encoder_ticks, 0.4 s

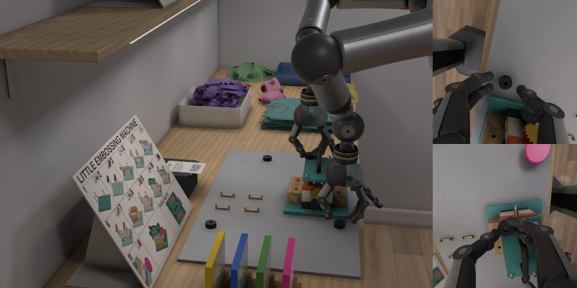R joints 89 19 -110 110 -72 -8 2, 416 -57 131, -1 -1 -100, -100 3 1, 19, tips 0 -17 144, 23 12 145, 0 20 147, -23 78 145. L joints 83 28 -126 124 -58 -26 13, 319 135 47, 1 0 -100, 97 23 0, 40, tips 0 30 145, 23 -28 147, 0 -28 147, -23 -103 129. Torso joints 878. Base. Camera 337 1568 765, 19 -92 -35, -98 -21 -1
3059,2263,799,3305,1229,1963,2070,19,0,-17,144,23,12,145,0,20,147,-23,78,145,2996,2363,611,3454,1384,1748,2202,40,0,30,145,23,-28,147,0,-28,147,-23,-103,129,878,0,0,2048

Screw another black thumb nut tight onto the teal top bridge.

3059,2264,800,3306,1229,1962,2078,21,0,-19,143,23,15,145,0,20,147,-23,78,145,2971,2363,602,3424,1406,1735,2170,40,0,30,145,23,-28,147,0,-28,146,-23,-102,129,877,0,0,2048
